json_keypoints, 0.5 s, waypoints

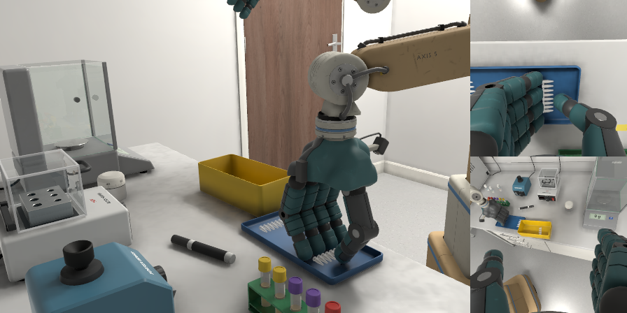R 674 -15 464, 24 63 -73, 84 -51 -16, 156, tips 0 -96 181, 43 93 184, 14 93 184, -14 93 184, -43 93 184. L 486 563 31, 0 0 -100, -71 71 0, 17, tips 0 22 180, 43 -20 183, 14 -20 183, -14 -20 183, -43 -20 183. Camera 503 1193 366, 21 -94 -28, -98 -20 -5
{"right": {"points": [644.3, -91.0, 552.5, 599.1, 30.2, 478.7, 748.0, -60.0, 450.2], "thumb": [0.0, -95.8, 180.6], "index": [42.7, 92.9, 183.7], "middle": [14.2, 92.9, 183.7], "ring": [-14.2, 92.9, 183.7], "little": [-42.7, 92.9, 183.7]}, "left": {"points": [485.9, 562.5, 150.5, 473.0, 575.7, 30.5, 499.0, 549.7, 30.5], "thumb": [0.0, 22.2, 179.7], "index": [42.7, -20.4, 183.2], "middle": [14.2, -20.4, 183.2], "ring": [-14.2, -20.4, 183.2], "little": [-42.7, -20.4, 183.2]}}

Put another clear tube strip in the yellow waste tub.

{"right": {"points": [644.0, -90.8, 552.7, 598.8, 30.4, 478.9, 747.7, -59.9, 450.5]}, "left": {"points": [471.7, 576.7, 148.8, 463.7, 584.9, 28.8, 480.2, 568.4, 28.9], "thumb": [0.0, 15.3, 180.5], "index": [42.7, -12.9, 183.2], "middle": [14.2, -12.9, 183.2], "ring": [-14.2, -12.9, 183.2], "little": [-42.7, -12.9, 183.2]}}
